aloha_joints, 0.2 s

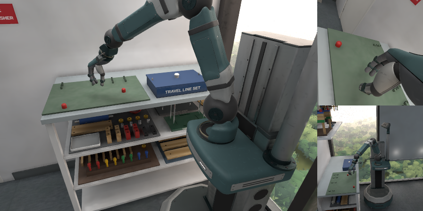R joints 44 15 103 25 0, 475 -387 111, 0 0 -100, 71 -70 0, 30, tips 15 24 125, 23 69 126, 6 70 125. Torso joints 472. Base. Camera 404 506 460, -21 -85 -49, -97 24 1
[0.776, 0.260, 1.802, 0.433, 0.002, 0.31, 0.015, 0.024, 0.125, 0.023, 0.069, 0.126, 0.006, 0.070, 0.125, 0.472, 0.000, 0.000, 0.000]

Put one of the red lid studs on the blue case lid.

[0.700, 0.368, 1.686, 0.442, 0.001, 0.31, 0.016, 0.024, 0.125, 0.023, 0.069, 0.126, 0.006, 0.069, 0.125, 0.472, 0.000, 0.000, 0.000]
